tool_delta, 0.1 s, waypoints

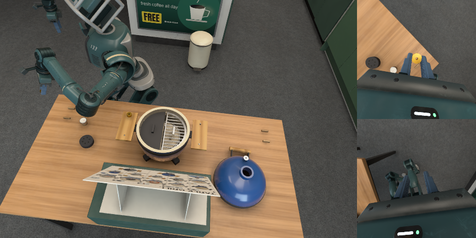R -691 880 1236, -1 100 -1, -21 0 98, 38. L -620 875 732, -37 91 -19, -45 0 89, 23. Base. Camera 1879, 5 83 56, 100 -5 0

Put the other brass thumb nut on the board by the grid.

R500499500500500500500 L500500500500500500478 B476520550
